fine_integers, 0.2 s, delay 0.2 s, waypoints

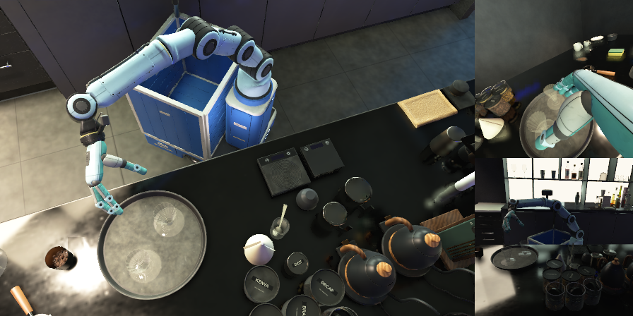R 193 -834 208, 77 2 -63, 2 -100 0, 114, tips 18 -10 147, 25 122 149, 4 121 149, -15 121 145, -33 119 124. Camera 586 -1026 1120, -16 41 -90, 90 42 4
19297,-83410,20797,-28269,-292,-13394,11395,1756,-1017,14728,2549,12190,14912,443,12126,14911,-1509,12143,14516,-3250,11902,12447

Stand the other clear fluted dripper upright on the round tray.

done
